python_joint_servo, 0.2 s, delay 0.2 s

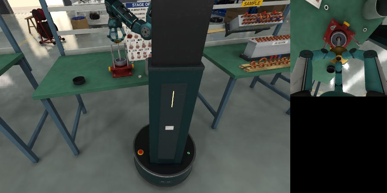R joints -64 16 109 -30 -96 -141, 308 340 1019, 1 -1 -100, -97 -24 -1, 18, tips 0 -17 135, 15 9 136, -15 9 136. Torso joints 811. Base. Camera -720 102 1328, 79 5 -62, 3 -100 -3
arm.servo_j([-1.118, 0.277, 1.909, -0.530, -1.678, -2.461])
arm.gripper.move(0.018)
arm.move_thumb(0.000, -0.017, 0.135)
arm.move_index(0.015, 0.009, 0.136)
arm.move_middle(-0.015, 0.009, 0.136)
torso.move(0.811)
base.move(0.000, 0.000, 0.000)

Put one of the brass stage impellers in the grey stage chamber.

arm.servo_j([-1.120, 0.220, 1.784, -0.528, -1.523, -2.369])
arm.gripper.move(0.004)
arm.move_thumb(0.000, -0.011, 0.132)
arm.move_index(0.004, 0.005, 0.129)
arm.move_middle(-0.004, 0.006, 0.129)
